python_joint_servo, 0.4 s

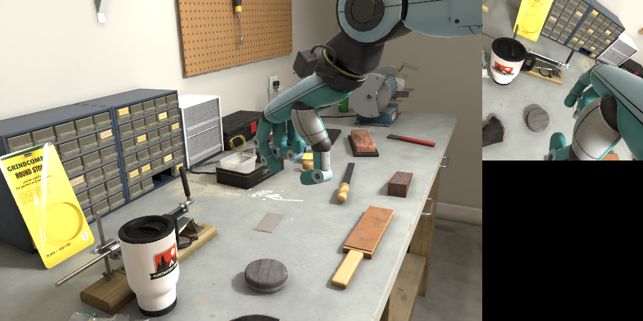R joints -33 -8 9 91 -5 51 11, 726 311 219, -2 2 -100, 91 41 -1, 29, tips 19 23 129, 19 88 129, 7 52 88, -12 48 78, -26 47 71. Camera 209 499 441, 92 -21 -33, -24 -97 -6
arm.servo_j([-0.569, -0.146, 0.166, 1.591, -0.086, 0.898, 0.192])
arm.gripper.move(0.029)
arm.move_thumb(0.019, 0.023, 0.129)
arm.move_index(0.019, 0.088, 0.129)
arm.move_middle(0.007, 0.052, 0.088)
arm.move_ring(-0.012, 0.048, 0.078)
arm.move_little(-0.026, 0.047, 0.071)

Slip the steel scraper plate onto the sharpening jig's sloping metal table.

arm.servo_j([-0.387, 0.016, 0.201, 1.487, 0.209, 0.808, -0.277])
arm.gripper.move(0.030)
arm.move_thumb(0.020, 0.023, 0.128)
arm.move_ring(-0.012, 0.048, 0.079)
arm.move_little(-0.025, 0.046, 0.072)
